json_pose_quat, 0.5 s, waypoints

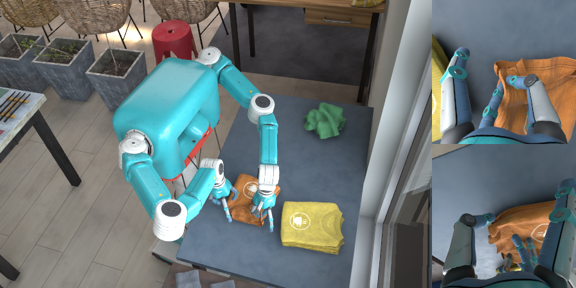R 312 -150 58, 11 9 -99, 78 61 14, 44, tips 0 -29 123, 96 0 109, 0 29 123, -96 0 109. L 457 -135 30, -6 -19 -98, -63 -75 18, 0, tips 0 14 122, 75 0 122, 0 1 123, -75 0 122. Base. Camera 839 -873 1369, -40 54 -74, 87 48 -12
{"right": {"position": [0.312, -0.150, 0.058], "rotation": [0.027, 0.436, 0.897, 0.064], "gripper": 0.044, "thumb": [0.000, -0.029, 0.123], "index": [0.096, 0.000, 0.109], "middle": [0.000, 0.029, 0.123], "ring": [-0.096, 0.000, 0.109]}, "left": {"position": [0.457, -0.135, 0.030], "rotation": [0.098, 0.936, -0.337, 0.003], "gripper": 0.000, "thumb": [0.000, 0.014, 0.122], "index": [0.075, 0.000, 0.122], "middle": [0.000, 0.001, 0.123], "ring": [-0.075, 0.000, 0.122]}, "base": [0.000, 0.000, 0.000]}

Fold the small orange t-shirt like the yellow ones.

{"right": {"position": [0.318, -0.144, 0.046], "rotation": [0.038, 0.494, 0.866, 0.071], "ring": [-0.096, 0.000, 0.108]}, "left": {"position": [0.457, -0.135, 0.029], "thumb": [0.000, -0.015, 0.100], "middle": [0.000, 0.038, 0.079]}}
